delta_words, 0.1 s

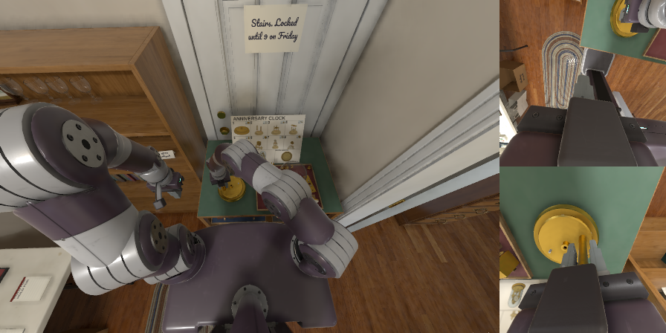R -156 820 400, 0 100 1, -98 0 -22, 27. L -277 577 248, 0 100 1, 100 0 4, 0. Base. Camera 900, -1 84 54, 100 1 0

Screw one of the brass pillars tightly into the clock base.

R right 1 away 1 tipaway 0 close 19 L right 0 B500500500
